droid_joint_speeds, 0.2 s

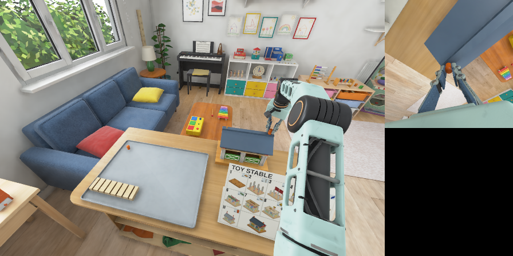R joints 11 57 6 49 -11 63 26, 738 -127 266, 18 -10 -98, 50 86 0, 18. Torso joints 444. Base. Camera 1 154 811, 76 17 -63, 22 -98 0

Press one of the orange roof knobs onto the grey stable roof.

[0.01, 0.00, 0.00, 0.03, 0.00, -0.03, 0.00, 0.94, -0.001, 0.000, 0.000, 0.00]
